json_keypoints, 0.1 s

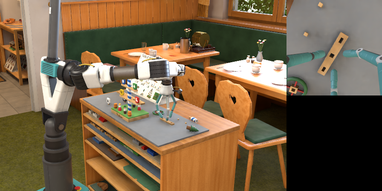R 555 -337 805, 1 0 -100, -98 19 -1, 44, tips 0 -29 199, 25 14 200, -25 14 200. Base. Camera -986 -1655 1628, 68 66 -32, 70 -72 0
{"arm": {"points": [554.0, -337.4, 924.8, 586.3, -343.2, 805.0, 523.5, -331.2, 804.6], "thumb": [0.0, -28.7, 199.4], "index": [24.6, 13.7, 199.6], "middle": [-24.5, 13.7, 199.7]}, "base": [0.0, 0.0, 0.000]}

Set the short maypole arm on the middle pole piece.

{"arm": {"points": [554.9, -337.2, 915.4, 586.4, -343.6, 795.4, 523.4, -331.6, 795.4], "thumb": [0.0, -29.3, 199.1], "index": [24.5, 13.7, 199.8], "middle": [-25.4, 14.0, 199.5]}}
